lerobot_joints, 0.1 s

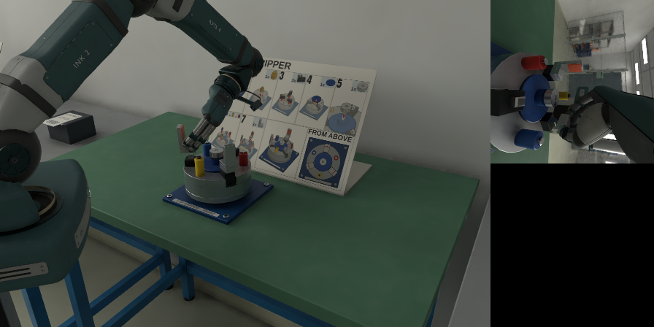R joints -35 46 81 112 129, 370 241 135, -67 10 -74, -27 -96 12, 17, tips 16 31 124, 24 63 125, 6 62 125. Torso joints 626. Base. Camera 282 -649 505, 21 88 -43, 97 -24 -3
{"j1.pos": -35.4, "j2.pos": 45.9, "j3.pos": 81.2, "j4.pos": 111.7, "j5.pos": 128.8, "grip.pos": 18, "thumb_x.pos": 15.7, "thumb_y.pos": 30.9, "thumb_z.pos": 123.6, "index_x.pos": 23.9, "index_y.pos": 63.4, "index_z.pos": 125.3, "middle_x.pos": 6.3, "middle_y.pos": 62.0, "middle_z.pos": 125.1, "t1.pos": 626.4, "forward.pos": 0.0, "left.pos": 0.0, "turn_left.pos": 0.0}

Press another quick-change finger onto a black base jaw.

{"j1.pos": -35.3, "j2.pos": 46.1, "j3.pos": 81.1, "j4.pos": 111.8, "j5.pos": 128.7, "grip.pos": 2, "thumb_x.pos": 17.9, "thumb_y.pos": 53.8, "thumb_z.pos": 114.9, "index_x.pos": 21.6, "index_y.pos": 49.2, "index_z.pos": 120.3, "middle_x.pos": 5.5, "middle_y.pos": 51.3, "middle_z.pos": 120.6, "t1.pos": 626.4, "forward.pos": 0.1, "left.pos": 0.0, "turn_left.pos": 0.0}
